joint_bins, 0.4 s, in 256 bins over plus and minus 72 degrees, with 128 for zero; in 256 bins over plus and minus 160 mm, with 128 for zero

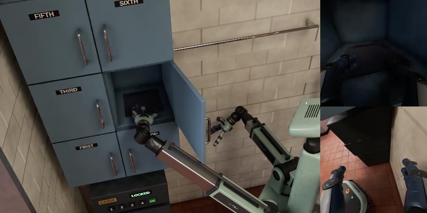R joints 32 98 40 49 -90 27, 554 -271 811, 49 58 -65, 63 -75 -20, 126, tips 0 -75 146, 12 74 147, -12 74 147. L joints 13 123 269 71 -77 30, 751 104 1240, 56 -81 -15, -83 -55 -12, 69, tips 0 44 146, 12 -43 147, -12 -42 146. Torso joints 394. Camera -144 1094 2299, 49 -61 -62, -82 -57 -9

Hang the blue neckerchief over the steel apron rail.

128 128 128 128 128 128 255 128 128 128 128 128 128 128 128 128 126 127 130 125 129 128 141 128 128 128 128 128 128 128 128 128 128
